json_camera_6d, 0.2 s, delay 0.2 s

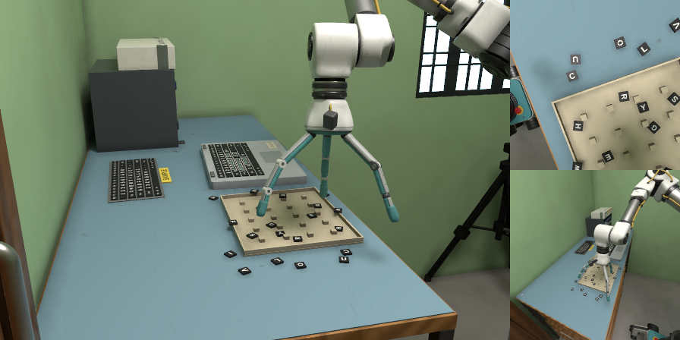R 124 79 869, -1 99 14, -80 -9 59, 175, tips 0 -124 183, 107 62 182, -107 62 182. Base. Camera 415, 0 -95 -33
{"arm": {"position": [0.124, 0.079, 0.869], "rotation": [-0.594, 0.101, -0.798, -0.804, -0.093, 0.587], "gripper": 0.175, "thumb": [0.000, -0.124, 0.183], "index": [0.107, 0.062, 0.182], "middle": [-0.107, 0.062, 0.182]}, "base": [0.000, 0.000, 0.000]}

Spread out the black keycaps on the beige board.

{"arm": {"position": [0.115, 0.075, 0.904], "rotation": [-0.595, 0.103, -0.797, -0.804, -0.094, 0.587], "gripper": 0.175, "thumb": [0.000, -0.124, 0.183], "index": [0.107, 0.062, 0.183], "middle": [-0.107, 0.062, 0.182]}, "base": [0.000, 0.000, 0.000]}
